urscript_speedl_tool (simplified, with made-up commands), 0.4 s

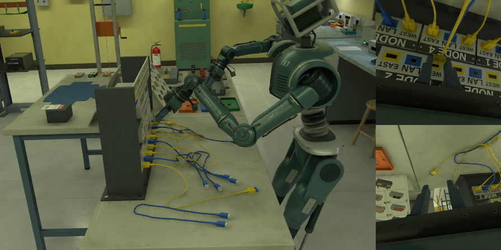R 74 561 1953, -57 81 -15, 25 0 -97, 35. L -140 559 1513, -71 70 0, 0 0 -100, 23. Base. Camera 1615, -1 37 93, 100 3 0

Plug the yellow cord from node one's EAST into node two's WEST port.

right: speedl(in_tool([0.000, 0.000, 0.000, 0.00, 0.00, 0.00]), a=5)
right: rq_move(174)
left: speedl(in_tool([-0.017, -0.008, 0.013, -0.01, 0.02, 0.01]), a=5)
left: rq_move(254)
set_base([0.000, 0.000, 0.000])
